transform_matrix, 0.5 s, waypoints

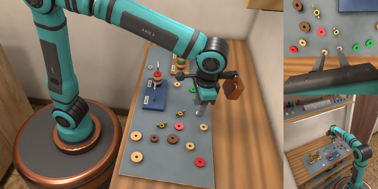R 635 -137 94, 0 0 -100, -17 99 1, 40. Camera 496 -712 712, -8 70 -71, 99 12 0
matrix: -0.986 -0.167 -0.004 0.635 -0.167 0.986 0.005 -0.137 0.004 0.005 -1.000 0.094; gripper: 0.040

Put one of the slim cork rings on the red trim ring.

matrix: -0.996 -0.088 0.004 0.661 -0.088 0.996 -0.002 -0.167 -0.004 -0.002 -1.000 0.057; gripper: 0.050
